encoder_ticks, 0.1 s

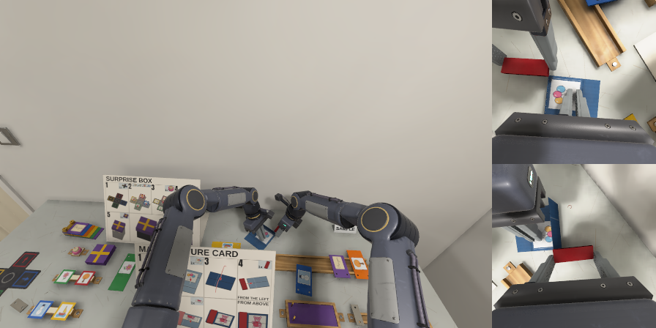R joints 2 74 19 62 -37 45 -33, 625 -44 41, 11 22 -97, 88 -47 -1, 75. L joints 5 79 20 55 -22 59 -102, 579 43 16, -18 -34 -92, -88 47 0, 6. Torso joints 590. Base. Camera 58 16 818, 78 15 -61, 19 -98 0
2067,2885,2259,2758,1628,2558,1670,75,2107,2947,2273,2679,1793,2719,889,6,590,0,0,2048

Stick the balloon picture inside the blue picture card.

2075,2871,2261,2754,1630,2574,1657,70,2106,2952,2270,2678,1790,2715,890,8,590,0,0,2048
